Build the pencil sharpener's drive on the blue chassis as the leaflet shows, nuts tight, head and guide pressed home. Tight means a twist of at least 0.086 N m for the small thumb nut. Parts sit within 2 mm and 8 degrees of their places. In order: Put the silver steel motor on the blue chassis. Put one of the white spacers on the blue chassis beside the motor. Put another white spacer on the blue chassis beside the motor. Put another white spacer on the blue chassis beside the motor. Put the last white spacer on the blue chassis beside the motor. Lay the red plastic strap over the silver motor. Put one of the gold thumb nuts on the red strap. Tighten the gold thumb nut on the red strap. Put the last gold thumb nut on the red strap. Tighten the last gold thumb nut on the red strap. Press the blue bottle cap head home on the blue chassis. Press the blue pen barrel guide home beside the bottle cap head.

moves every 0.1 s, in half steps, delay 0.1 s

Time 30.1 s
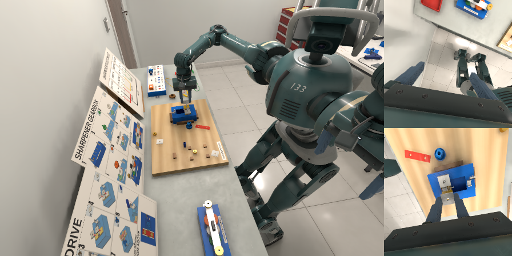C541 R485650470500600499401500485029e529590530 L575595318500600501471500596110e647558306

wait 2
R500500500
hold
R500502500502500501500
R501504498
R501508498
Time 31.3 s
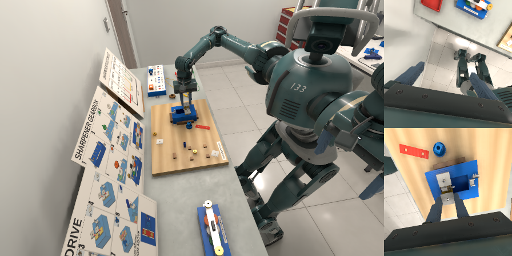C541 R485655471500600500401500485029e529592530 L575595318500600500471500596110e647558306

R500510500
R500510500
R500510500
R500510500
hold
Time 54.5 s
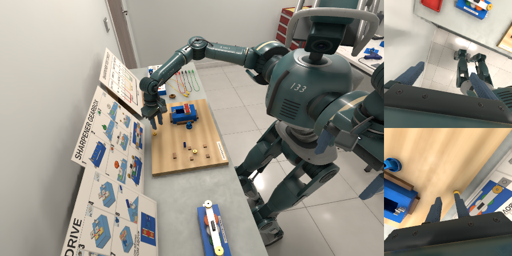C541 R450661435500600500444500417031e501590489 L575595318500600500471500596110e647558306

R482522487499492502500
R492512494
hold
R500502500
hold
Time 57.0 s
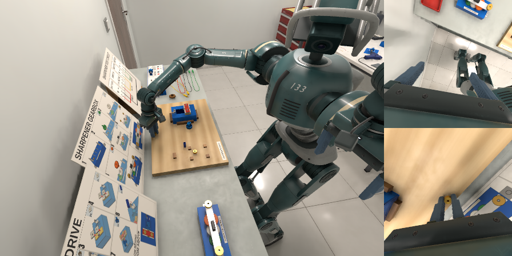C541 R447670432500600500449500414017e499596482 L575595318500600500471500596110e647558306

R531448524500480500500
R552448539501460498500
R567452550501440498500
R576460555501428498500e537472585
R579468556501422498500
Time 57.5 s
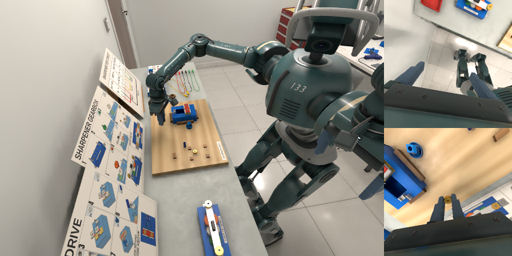C541 R459657441499600500480499402017e504589496 L575595318500600501471500596110e647558306

R580472559501420498500
R578478558501422498500
R576484555501428498500
R566492548501438498500
R552496539501450498500
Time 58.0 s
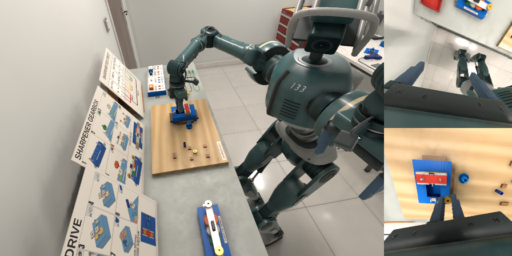C541 R479651455499600499547500412017e516588518 L575595318500600501471500596110e647558306

R538504527501470498500
R523510516501488498500
R512510508
hold
hold
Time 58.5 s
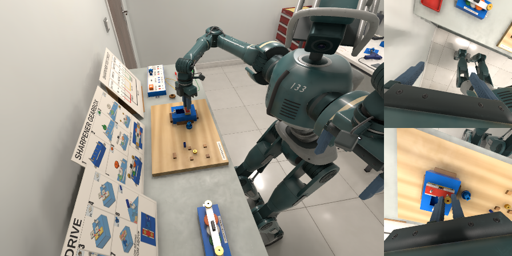C541 R487652460500600499563500422017e523590525 L575595318500600500471500596110e647558306

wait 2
R499504502
R499506502499500497500
R500508500
R500508500
R500508500
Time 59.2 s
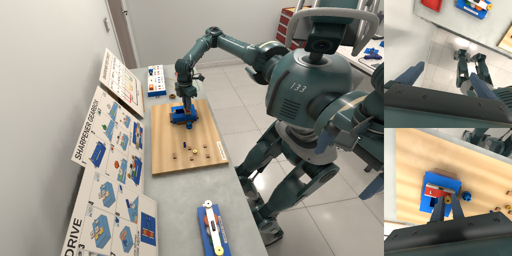C541 R487653460501600499562498422017e523591525 L575595318500600500471500596110e647558306

R500508500
R500508500
R500506500
hold
hold
R500504500
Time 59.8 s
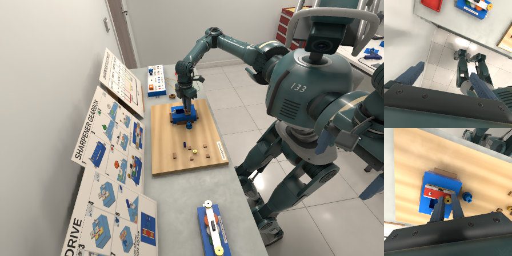C541 R487655460501600499562499422017e523591525 L576595318500600500471500596110e647558306

R500504500500506500500
R500504500500544500500e499494497
R500504500500584500500
R500504500500604500500
R500504500501608498500
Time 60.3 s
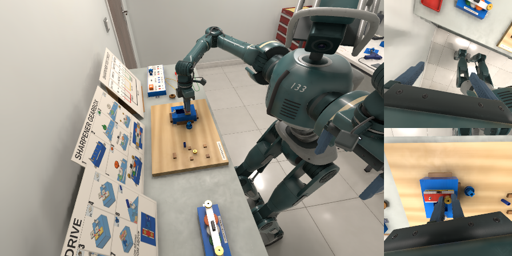C541 R487655460500600499527499404017e523591525 L576596318500600500471500596110e647558306

R500504500501610498500e499492497
R500504500500610500500
R500504500500610500500
R500504500501610498500
R500504500501608498500
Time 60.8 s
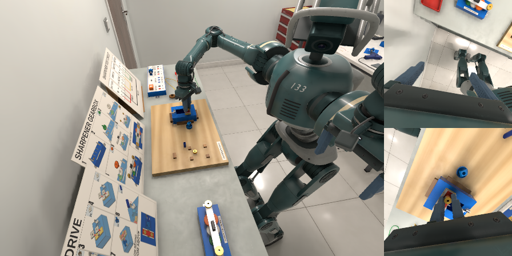C541 R487655460501600499434500425017e523590525 L576595318500600500471500596110e647558306

R500504500501608498500e500496500
R500504500500610500500
R500504500503610499500
R500504500501610498500
R500504500500610500500e502494501
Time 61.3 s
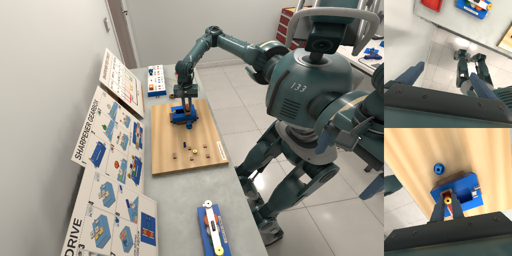C541 R487655460501600499401501513017e523590525 L576595318500600500471500596110e647558306

R501504503500610500500
R501504503501610498500
R501504503501610498500
R500504500501610498500e500496500
R500504500501610498500
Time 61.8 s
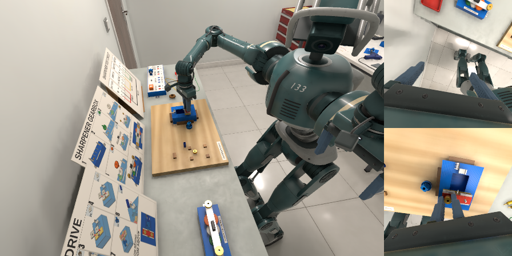C541 R487655460500600499457501590017e523589525 L576595318500600500471500596110e647558306

R502504501501608498500
R501502503501608498500
R501502503501610498500e499496497
R499502502501610498500
R500502500503608499500
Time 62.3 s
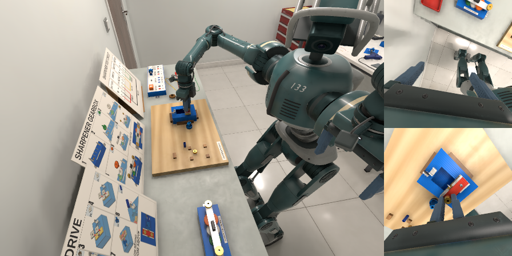C541 R487655460501600499553501585017e523589525 L576595318500600500471500596110e647558306

R500502500503608499500e497496496
R500502500501608498500
R499502502500608500500
R499502502500600500510e501494498
R500502500501564498508
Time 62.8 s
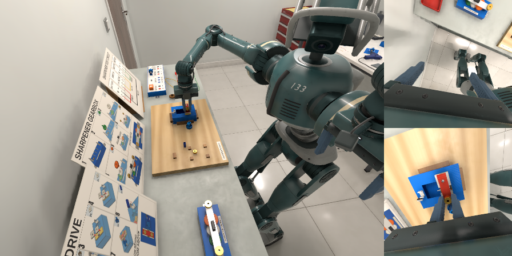C541 R487655460500600499600500503017e523588525 L576595318500600500471500596110e647558306

R500502500501524498500
R500500500500504500500
hold
hold
R500500500500456500500
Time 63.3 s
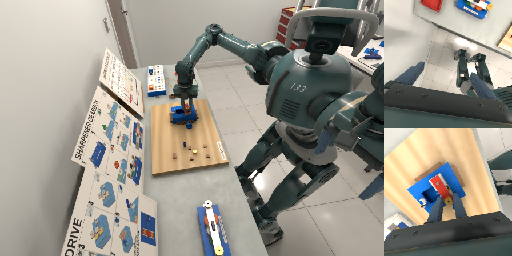C541 R487655460501600499599499484025e523587524 L575595318500600500471500596110e647558306

R500500500500412500500
R500500500500394500500
R500500500500392500500e501500503
R500500500499392502500
R500500500499392502500
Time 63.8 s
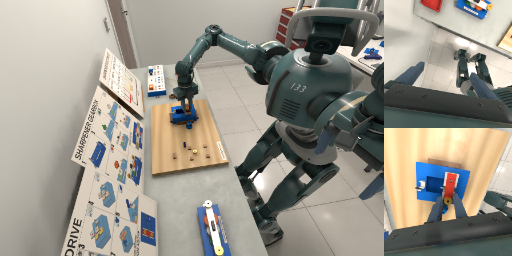C541 R487655460501600499580500560025e523588524 L575595318500600500471500596110e647558306

R500502500500392500500e500498500
R500500500500392500500
R500498500498392499500
R500500500498392499500
R500502500500392500500
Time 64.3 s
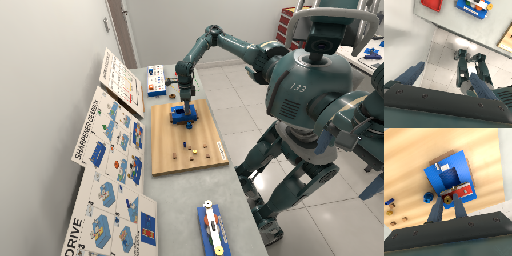C541 R487655460501600499494501600025e523589525 L575595318500600500471500596110e647558306

R500500500499392502500e500500500
R500500500499392502500
R500500500500392500500
R500502500500392500500e500500500
R500500500498392499500
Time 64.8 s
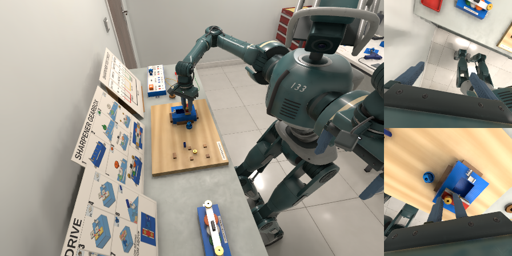C541 R487655460501600500413501549025e523590525 L575595318500600500471500596110e647558306

R500498500498392499500
R500500500500392500500
R500500500499392502500e499498497
R500500500500392500500
R500500500498392499500
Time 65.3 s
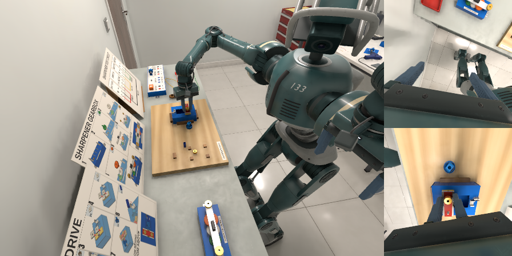C541 R487655460501600499411500454025e523590525 L575595318500600500471500596110e647558306

R500500500498392499500
R500500500500392500500e500498500
R500500500499392502500
R501500498499392502500
R500500500500392500500
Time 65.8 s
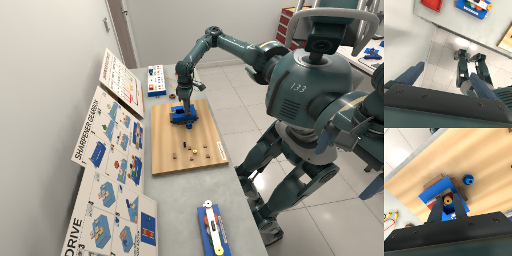C541 R487655460500600499489499401025e523590525 L575596318500600500471500596110e647558306

R500500500500392500500e500496500
R500500500500398500485
R500498500500436500500
R500498500500484500500
R500498500500542500500
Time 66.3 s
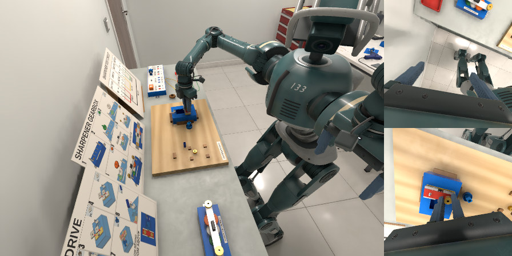C541 R487655460501600499562499421017e523591525 L575595318500600500471500596110e647558306

R500500500502588501500
R500500500502610501493
R500500500500614500500e499496497
R500500500500614500500
R500498500500614500500
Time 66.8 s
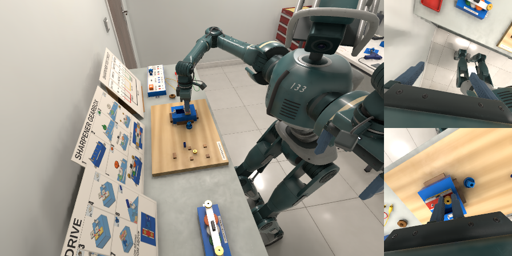C541 R487655460500600499483500401017e523591525 L575595318500600500471500596110e647558306

R500500500500614500500e502492501
R499500502500614500500
R500498500500612500500
R500500500501614498500
R500500500500614500500
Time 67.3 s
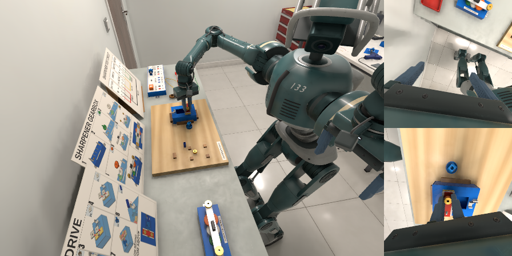C541 R487655460500600499406500465017e523590525 L575595318500600500471500596110e647558306

R500500500502614501500e500496500
R500500500502614501500
R500500500500614500500
R500500500500614500500e499494497
R500498500500614500500
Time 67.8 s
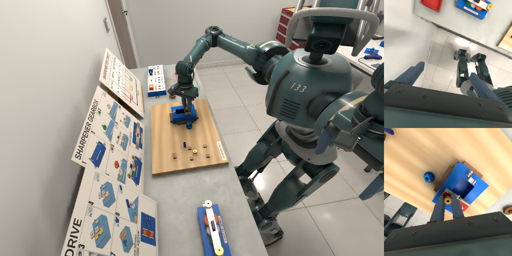C541 R487655460500600499423501563017e523590525 L575595318500600500471500596110e647558306

R500498500500614500500
R502500501500614500500
R502500501501612498500e499494497
R500500500501612498500
R500500500500614500500
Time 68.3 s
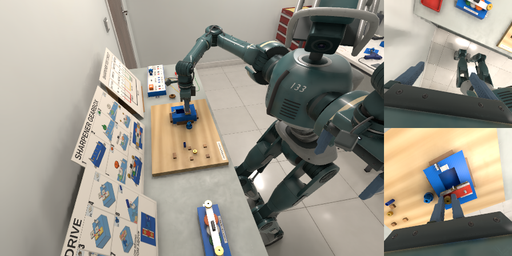C541 R487655460501600499515501599017e523589525 L575596318500600500471500596110e647558306

R500500500502614501500
R500500500500614500500e499494497
R500498500500614500500
R500498500500614500500
R499500502501606498510
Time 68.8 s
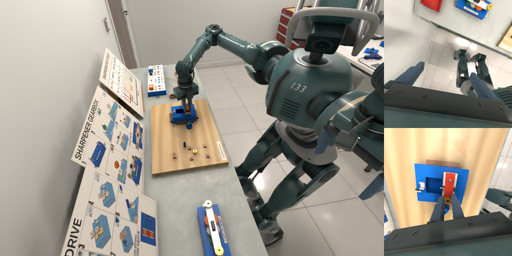C541 R487655460500600499593500537017e523588525 L575595318500600500471500596110e647558306

R499500502501568498508e499494497
R500500500500526500500
hold
hold
hold
R500500500500454500500
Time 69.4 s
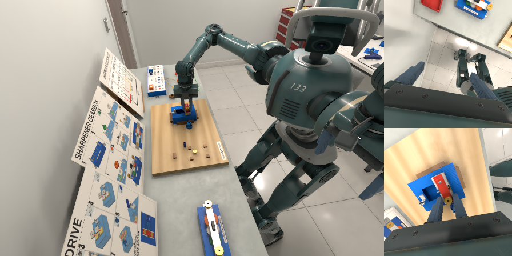C541 R487655460500600499600500496025e523587524 L575595318500600500471500596110e647558306

R500500500500406500500
R500500500500386500500
R500500500500386500500e500498500
R502500501500386500500
R500500500500386500500
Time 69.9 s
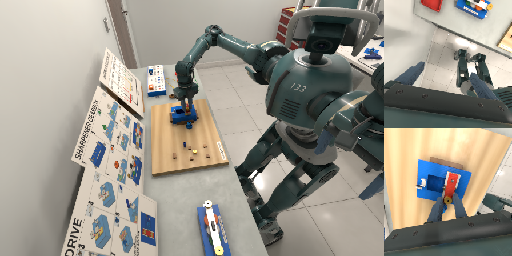C541 R487655460501600500576500565025e523588524 L575595318500600500471500596110e647558306

R500502500500386500500
R500500500500386500500e500500500
R500500500498386499500
R500500500498386499500
R500500500500388500500e500498500
